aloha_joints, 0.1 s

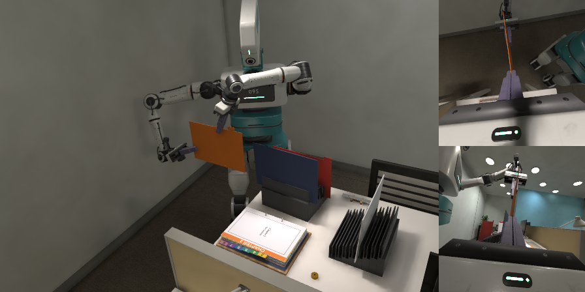R joints 20 85 -82 98 35 89 16, 315 -295 995, 44 80 42, 88 -48 0, 0. L joints 121 -2 -100 69 -39 76 -52, 392 -155 1131, -20 -36 -91, -88 48 0, 0. Torso joints 369. Base. Camera 1846 84 1891, -86 -14 -50, -11 99 -11
[2.109, -0.032, -1.749, 1.208, -0.672, 1.326, -0.908, 0.00, 0.341, 1.489, -1.440, 1.716, 0.605, 1.559, 0.287, 0.00, 0.369, 0.000, 0.000, 0.000]

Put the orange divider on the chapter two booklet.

[2.110, -0.032, -1.749, 1.208, -0.672, 1.326, -0.906, 0.15, 0.341, 1.492, -1.440, 1.720, 0.607, 1.558, 0.285, 0.00, 0.369, 0.000, 0.000, 0.000]
